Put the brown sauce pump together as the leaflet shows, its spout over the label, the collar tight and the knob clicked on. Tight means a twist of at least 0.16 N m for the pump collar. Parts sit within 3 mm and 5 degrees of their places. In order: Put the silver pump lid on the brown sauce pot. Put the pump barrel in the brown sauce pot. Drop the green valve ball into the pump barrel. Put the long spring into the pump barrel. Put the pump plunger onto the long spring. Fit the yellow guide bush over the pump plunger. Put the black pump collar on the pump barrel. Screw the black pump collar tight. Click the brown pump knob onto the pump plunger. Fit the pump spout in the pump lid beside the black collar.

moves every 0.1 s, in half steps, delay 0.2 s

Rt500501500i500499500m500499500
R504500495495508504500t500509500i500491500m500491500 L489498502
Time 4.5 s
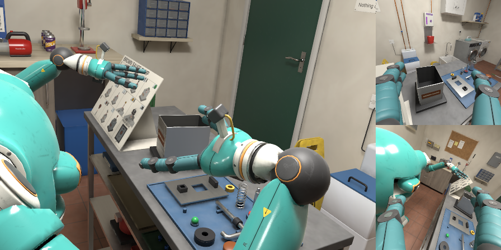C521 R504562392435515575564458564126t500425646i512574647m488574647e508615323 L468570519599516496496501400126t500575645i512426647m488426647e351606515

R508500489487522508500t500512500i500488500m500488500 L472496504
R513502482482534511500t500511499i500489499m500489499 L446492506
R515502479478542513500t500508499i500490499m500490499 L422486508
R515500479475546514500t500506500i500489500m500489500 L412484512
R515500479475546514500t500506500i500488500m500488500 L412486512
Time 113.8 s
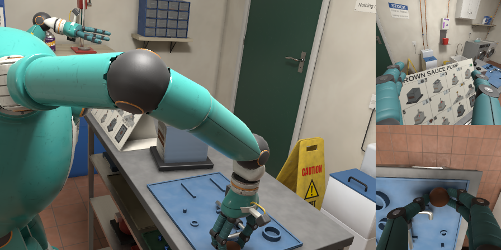C521 R540632412500600500416500445030t500477645i512524647m488524646e486536378 L422554606599517499499501400126t500575645i512426647m488426647e333609585

R482448571507500487500
R476444587508500481500
R473446594510498479500
R473448598511498477500e495472509
R475448596511498477500e500470516
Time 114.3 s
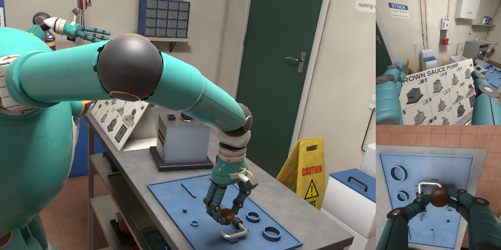C521 R535617431513599506418514445029t500478645i512524647m488523646e483529377 L422554606599517499499501400126t500575645i512426647m488426647e333609585

R473448598511498477500
R473452598512498481500
R473448600510498483500
R473450598507498487500
R475450599e522464572
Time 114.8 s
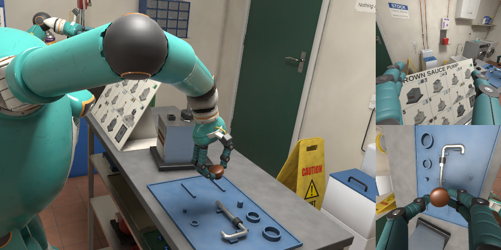C521 R529603459533593516424536446029t500478645i512524647m488523646e485522384 L422554606599517499499501400126t500575645i512426647m488426647e333609585

R475450601500498498500e522462586
R477450599496498504500e519464592
R477452599495498511500
R477450601492498515500
R477450601490498517500
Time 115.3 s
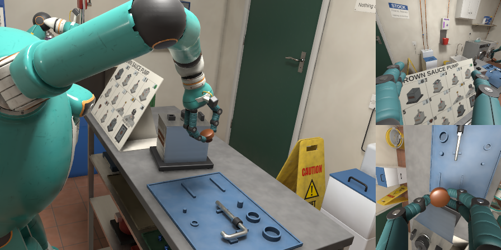C521 R523590486532594515425535444029t500478645i512524647m488523646e491513407 L422554606599517499499501400126t500575645i512426647m488426647e333609585

R478452603488498521500
R477452601489498523500
R476452605489498523500
R477456601489498523500
R479460595492498519500t500532484i500472488
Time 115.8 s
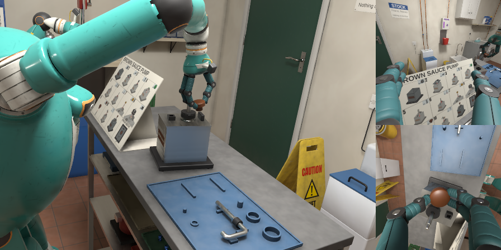C521 R516576514512599505421513440029t500478645i512524647m488524646e492512438 L422554606599517499499501400126t500575645i512426647m488426647e333609585

R482468587494498515500
R488488556497500508500
R493506527
R501508508
hold
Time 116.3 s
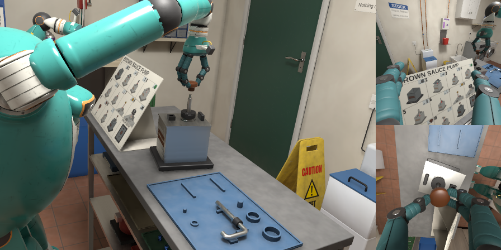C521 R512571532499600500421499439029t500478645i512524647m488523646e487517461 L421554606599517499499501400126t500575645i512426647m488426647e333609585

hold
R500500500
hold
hold
R502506500498500500500
R502512502496500502500
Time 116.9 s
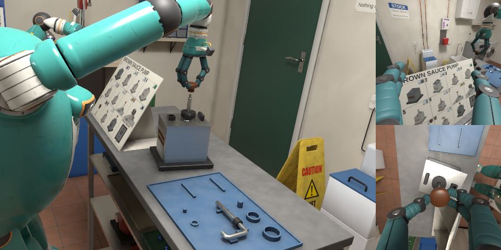C521 R512571532500600501421500439029t500478645i512524647m488523646e487518461 L422554606599517499499501400126t500575645i512426647m488426647e333609585

R502516502
R502514502
R502510500
R500510500
hold
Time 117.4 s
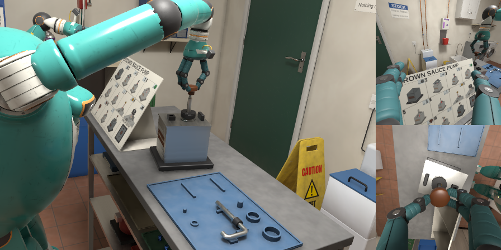C521 R512574532499600499421498439029t500478645i512524647m488523646e487519463 L422554606599517499499501400126t500575645i512426647m488426647e333609585

R500510500
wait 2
R502502500
R502496500
R502498502
R500504502
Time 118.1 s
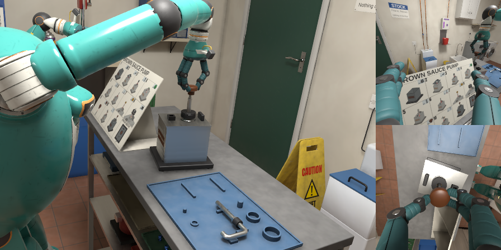C521 R512574532499600499421498439029t500478645i512524646m488523646e487520463 L422554606599517499499501400126t500575645i512426647m488426647e333609585

R500508500t500531485
R500510500
hold
hold
hold
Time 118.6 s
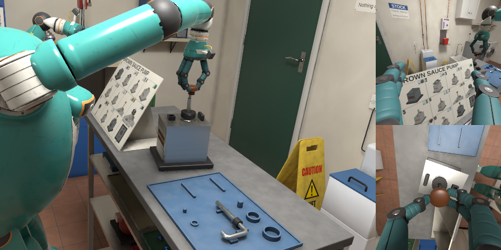C521 R512574532499600499421499439029t500478645i512524646m488523646e487520463 L421554606599517499499501400126t500575645i512426647m488426647e333609585

R500510500
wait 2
R500502500
R500496498e494492501
R498498498
R496504498
R498512498
R502510500
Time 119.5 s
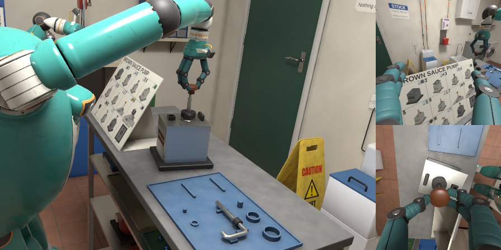C521 R512574532499600499421498439029t500478645i512524646m488523646e487519463 L421554606599517499499501400126t500575645i512426647m488426647e333609585

hold
hold
hold
R498510500
R500518500
R502522500
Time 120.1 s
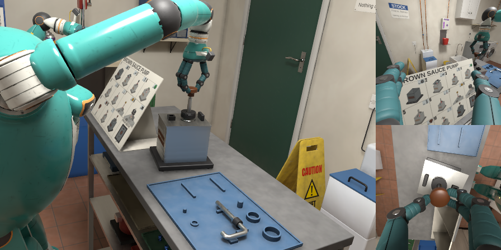C521 R512575532499600499421498439029t500478645i512524646m488523646e487519463 L421554606599517499499501400126t500575645i512426647m488426647e333609585

R502522500
R500524500
R502522500t500533483i500473490m500474490
R502512500
R502504500
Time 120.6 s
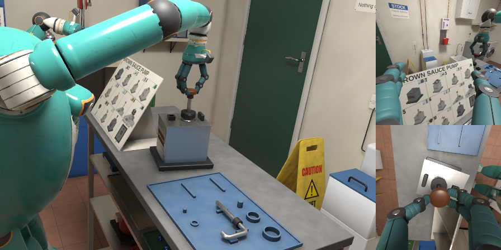C521 R512577532499600500421499439029t500478645i512524646m488523646e487520462 L421554605599517499499501400126t500575645i512426647m488426647e333609585

R502498502
R500494502
R500492500
hold
hold
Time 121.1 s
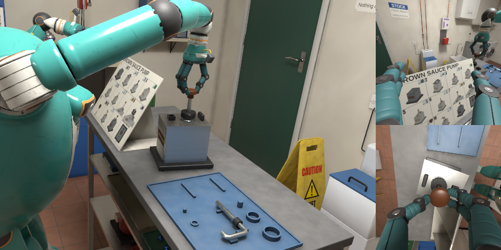C521 R512577532498600499421498439029t500478645i512524646m488523646e487520463 L422554606599517499499501400126t500575645i512426647m488426647e333609585

hold
Rt500526489i500479493m500480493
R500502500t500509497i500493498m500493498
R500504500t500499500i500501500m500501500
R502502500t500498500i500502500m500502500
R505490491t500497500i500503500m500503500
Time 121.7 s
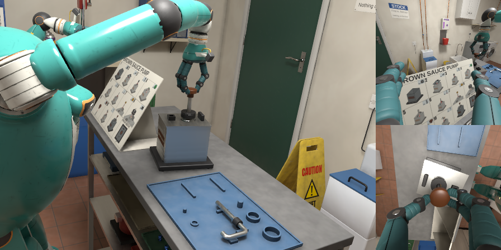C521 R512576532499600499421498439031t500476645i512525647m488525646e487520462 L421554606599516499499501400126t500575645i512426647m488426647e333609585

R509480477502500498500t500497500i500504500m500504500
R520490447505502489500t500494500i500504500m500505500
R529512418508504481500m500503500
R535528401509504475500t500496500m500502500
R537536399513504472500
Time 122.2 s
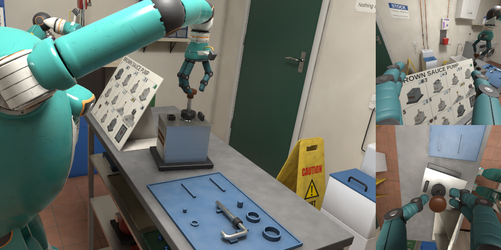C521 R516575521507600502420507440043t500470645i512530647m488530646e491514449 L421554606599516499499501400126t500575645i512426647m488426647e333609585

R535542399515506472500e506482377
R535548399515506472500e498490381
R533550402516504478500
R533548404517504488500
R535552403518504498500
